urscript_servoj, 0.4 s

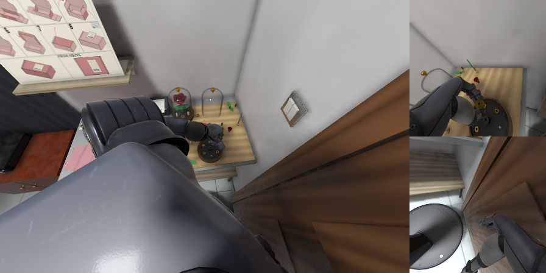R joints -46 5 -9 126 0 -68 3, 153 -164 807, -43 0 -90, 89 15 -43, 96, tips 15 -12 123, 21 106 124, 4 106 125, -13 107 122, -28 104 102. L joints -23 56 -21 138 2 -66 71, 336 257 939, 3 -11 -99, -97 -23 -1, 14, tips 16 -32 124, 23 -62 126, 6 -61 125, -10 -43 56, -22 -42 51. Torso joints 843. Base. Head 51 60. Camera 92 51 1537, 31 38 -87, 77 -63 0
servoj([-0.7951, 0.0955, -0.1637, 2.1978, 0.0062, -1.1915, 0.0505]) # right
rq_move(0) # right
set_thumb([0.015, -0.012, 0.123]) # right
set_index([0.021, 0.106, 0.124]) # right
set_middle([0.004, 0.106, 0.125]) # right
set_ring([-0.013, 0.107, 0.122]) # right
set_little([-0.028, 0.104, 0.102]) # right
servoj([-0.4091, 0.9714, -0.3585, 2.4109, 0.0435, -1.1562, 1.2471]) # left
rq_move(217) # left
set_thumb([0.016, -0.032, 0.124]) # left
set_index([0.023, -0.062, 0.126]) # left
set_middle([0.006, -0.061, 0.125]) # left
set_ring([-0.010, -0.043, 0.056]) # left
set_little([-0.022, -0.042, 0.051]) # left
set_torso([0.843])
set_base([0.000, 0.000, 0.0000])
set_head([0.8849, 1.0512])

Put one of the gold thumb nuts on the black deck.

servoj([-0.5432, 0.8920, -0.4469, 2.3028, -0.1944, -0.9818, 1.2901]) # left
rq_move(255) # left
set_thumb([0.016, -0.045, 0.120]) # left
set_index([0.022, -0.055, 0.123]) # left
set_middle([0.006, -0.055, 0.123]) # left
set_ring([-0.010, -0.042, 0.056]) # left
set_base([0.000, 0.000, 0.0003])
set_head([0.8831, 1.0505])
